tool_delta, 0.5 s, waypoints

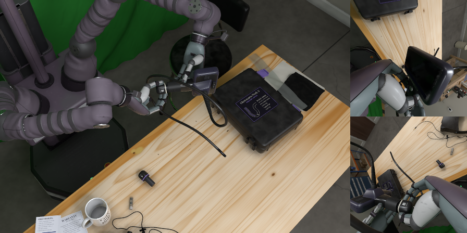R -40 1018 714, 63 25 74, 18 87 -45, 26, tips 16 18 139, 23 60 140, 6 59 140, -9 36 58, -23 36 52. L 35 1015 740, -48 4 -88, -15 -99 3, 27, tips 21 -21 139, 14 -64 141, 3 -61 140, -12 -50 134, -27 -57 121. Camera 1428, 0 86 52, 100 -1 0

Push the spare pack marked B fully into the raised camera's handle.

R499502503521502525485t502546482i497477490m500479490r500500500l500500500 L501502500499501500485t501455481i505533485m502517493r500499500
